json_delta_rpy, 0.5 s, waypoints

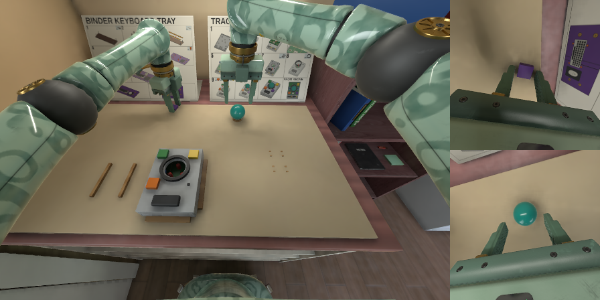R 642 -45 91, 0 0 -100, -2 -100 0, 66. L 704 192 24, 0 0 -100, 95 -31 0, 36. Base. Head 0 51. Camera 213 0 364, 63 0 -78, 0 -100 0

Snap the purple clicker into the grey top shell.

{"right": {"position": {"x": 0.2, "y": 0.0, "z": -0.2}, "rotation": {"roll": -0.2, "pitch": -0.1, "yaw": 0.0}}, "left": {"position": {"x": -3.5, "y": -1.2, "z": 13.7}, "grip": 0.00}, "base": {"forward": 0.0, "left": 0.1, "turn_left": 0.0}, "head": {"pan": -0.1, "tilt": 0.0}}
